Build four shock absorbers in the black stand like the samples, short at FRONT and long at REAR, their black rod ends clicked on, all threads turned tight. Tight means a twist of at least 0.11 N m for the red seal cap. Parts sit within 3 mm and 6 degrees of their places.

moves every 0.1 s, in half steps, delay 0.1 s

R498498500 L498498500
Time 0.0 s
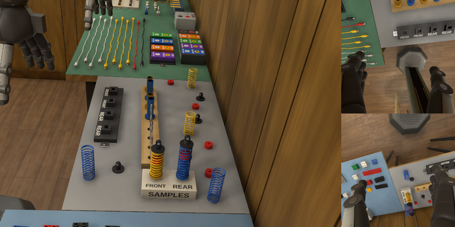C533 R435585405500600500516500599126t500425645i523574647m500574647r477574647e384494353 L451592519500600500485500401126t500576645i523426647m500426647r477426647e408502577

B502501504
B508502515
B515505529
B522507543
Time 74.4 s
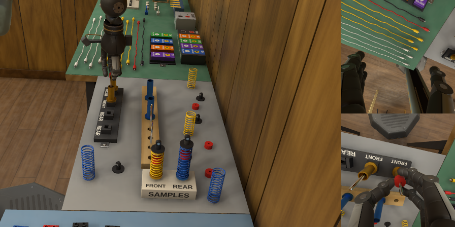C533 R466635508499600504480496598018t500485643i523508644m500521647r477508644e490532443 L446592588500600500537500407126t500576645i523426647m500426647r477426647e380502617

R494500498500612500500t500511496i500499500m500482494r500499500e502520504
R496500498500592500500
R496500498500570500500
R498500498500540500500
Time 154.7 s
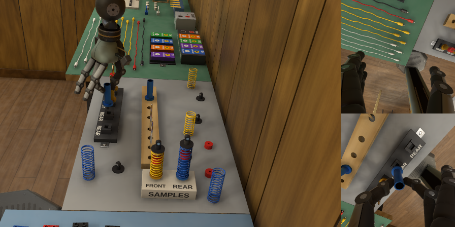C533 R466627474496600496428495430015t500484645i523588640m500517646r477584642e472519413 L447592569500600500527500404126t500576645i523426647m500426647r477426647e385502604

hold
hold
R504504496500500502500
R508508496498500504500
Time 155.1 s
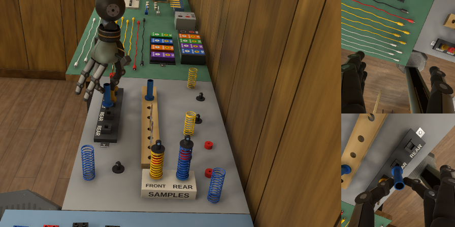C533 R466628474496600496428494430015t500484645i523587641m500517646r477583643e473519413 L447592569500600500527500404126t500576645i523426647m500426647r477426647e385502604

R508508496498500504500
R504508496500500504500
R502508498500500502500
R498508498
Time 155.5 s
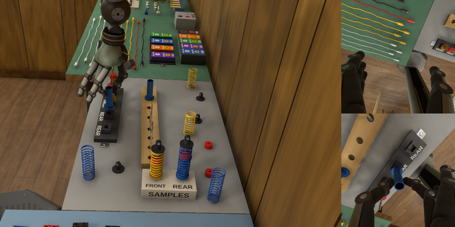C533 R468630474493600495429491431015t500484645i523587641m500517646r477583643e473522413 L447592569500600500527500404126t500576645i523426647m500426647r477426647e385502604

R498510498
R498512498
R498512498
R498512498
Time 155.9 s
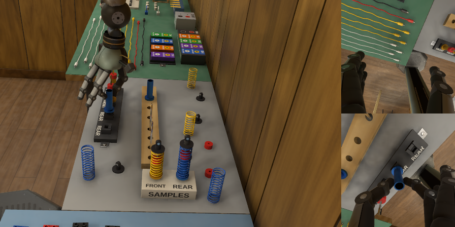C533 R467632473493600495429491431015t500484645i523587641m500517646r477583643e474523413 L447592569500600500527500404126t500576645i523426647m500426647r477426647e385502604

R498510498
R498506498
hold
hold
R500502498t500502499m500496499
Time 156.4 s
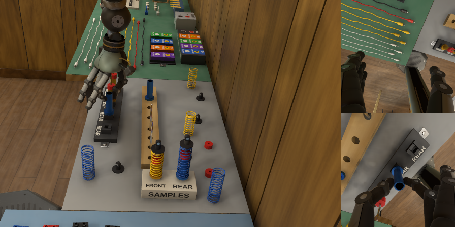C533 R467634473493600495429491431015t500484645i523587641m500517646r477583643e474524414 L447592569500600500527500404126t500576645i523426647m500426647r477426647e385502604

Rt500499500m500499500
Rm500501500
R498500498t500499500
Rt500499500m500501500
R498494498t500498500m500501500
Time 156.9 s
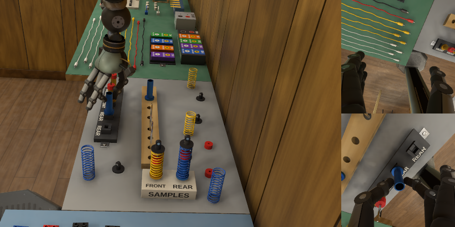C533 R467635473493600495429491431018t500483645i523587641m500519647r477583643e474525414 L447592569500600500527500404126t500576645i523426647m500426647r477426647e385502604

R498480498t500494500i500501499m500505500r500501499
R502464502t500491500i500508494m500508500r500510494
R517452515t500489500i500511493m500509500r500513491
R536448534500496498500t500492500i500512491m500506500r500515490
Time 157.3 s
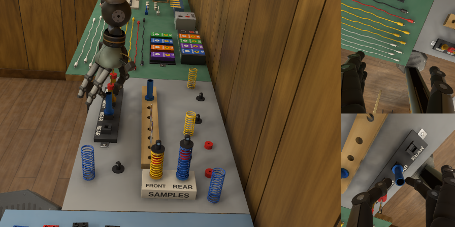C533 R468630474493600495429491431029t500477645i523590639m500524647r477587640e473522413 L447592569500600500527500404126t500576645i523426647m500426647r477426647e385502604

R559462559502490498500i500509493r500511491e495476556
R575480575502488498500i500506495r500508494
R580494578502488496500i500504497
R573502571502488496500r500503498
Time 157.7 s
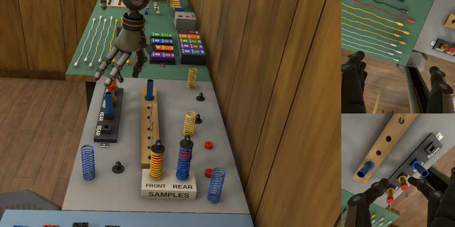C533 R484623490495600495434493425040t500471645i523601630m500528647r477602630e472518427 L447592569500600500527500404126t500576645i523426647m500426647r477426647e385502604

R561506557502490496500i500501499
R546508542502494498500
R529512527502496498500
R517512515i500502498
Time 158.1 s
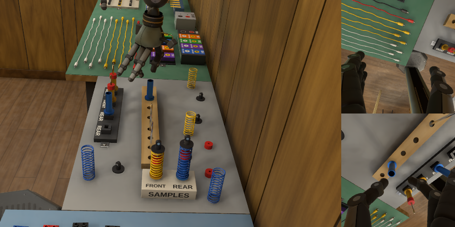C533 R495625500496600496438494421040t500471645i523600631m500528647r477603629e471521440 L447592569500600500527500404126t500576645i523426647m500426647r477426647e385502604

R506508506
hold
hold
R498498496
Ri500503497
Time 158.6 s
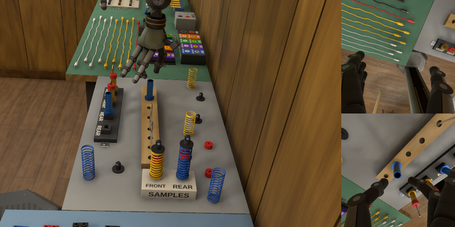C533 R496626501497600496438495421040t500471645i523600631m500528647r477603629e471522441 L447592569500600500527500404126t500576645i523426647m500426647r477426647e385502604

hold
hold
R498498496
hold
R500498496
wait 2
R498514496t500503500i500502498m500496500
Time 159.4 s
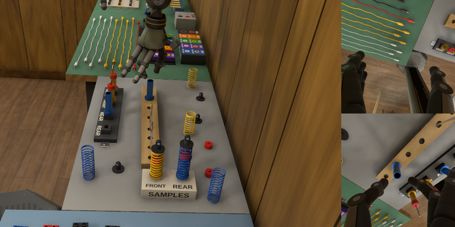C533 R496626501497600496438495421040t500471645i523600631m500528647r477603629e471522441 L447592569500600500527500404126t500576645i523426647m500426647r477426647e385502604

R498528496t500505500m500494500
R498536498
R500536498t500505500m500494500
R498530498t500505500i500503497m500494500
